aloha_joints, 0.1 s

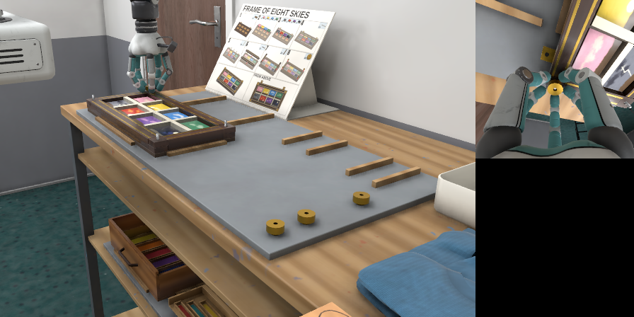R joints -42 59 73 0 48 -102, 546 438 61, 0 0 -100, -81 59 0, 33, tips 0 -25 147, 23 -8 147, 14 20 147, -14 20 146, -23 -8 146. Torso joints 776. Base. Camera -13 -855 369, 51 78 -36, 83 -55 0
[-0.733, 1.025, 1.268, -0.001, 0.845, -1.775, 0.21, 0.000, -0.025, 0.147, 0.023, -0.008, 0.147, 0.014, 0.020, 0.147, -0.014, 0.020, 0.146, -0.023, -0.008, 0.146, 0.776, 0.000, 0.000, 0.000]

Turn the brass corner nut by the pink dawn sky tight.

[-0.732, 1.024, 1.268, -0.001, 0.847, -2.229, 0.21, 0.000, -0.025, 0.147, 0.023, -0.007, 0.147, 0.014, 0.019, 0.147, -0.014, 0.019, 0.146, -0.023, -0.008, 0.147, 0.776, 0.000, 0.000, 0.000]
